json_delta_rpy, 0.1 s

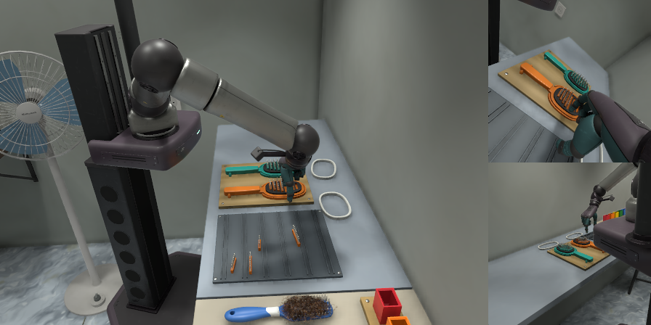R 463 -33 68, 0 1 -100, -33 94 0, 39, tips 15 9 124, 15 84 125, 6 43 73, -10 39 63, -21 39 58. Base. Camera 604 -876 647, -26 83 -49, 96 27 -6

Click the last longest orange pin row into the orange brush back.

{"arm": {"position": {"x": 8.0, "y": -21.2, "z": -1.2}, "rotation": {"roll": -0.1, "pitch": -0.1, "yaw": 1.0}, "ring": {"ring_x": 0.0, "ring_y": -0.2, "ring_z": 1.0}}}
